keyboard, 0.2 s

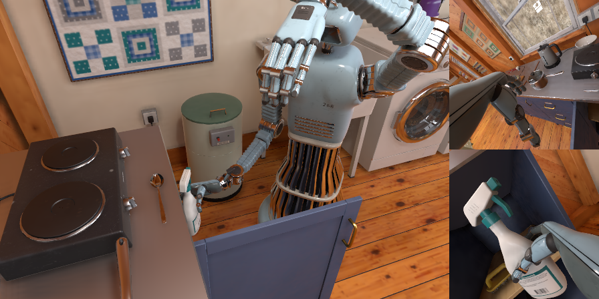R -165 908 842, -16 25 -95, -99 0 17, 57, tips 16 44 128, 25 116 128, 6 118 128, -12 118 123, -28 116 106. L 108 276 586, 0 100 0, 46 0 89, 108, tips 16 -23 126, 25 -155 127, 6 -155 127, -11 -156 122, -28 -156 103. Camera 1512, -2 60 80, 100 3 0

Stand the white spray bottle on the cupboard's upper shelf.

R> a1 f8 s11 e1 x15
